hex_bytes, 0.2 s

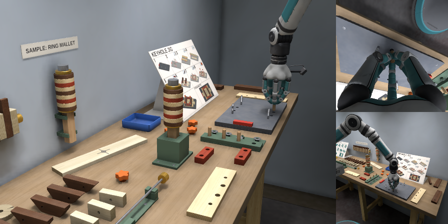R 425 401 1323, 0 100 0, -84 0 -55, 6, tips 0 -9 146, 10 -3 146, 7 10 147, -7 10 147, -10 -3 147. Base. Camera 1309, 0 32 95, 100 1 0

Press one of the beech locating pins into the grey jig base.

7FC80484B800800800C8880086879977F82874C7B879374784E78D74C87A828747800800800
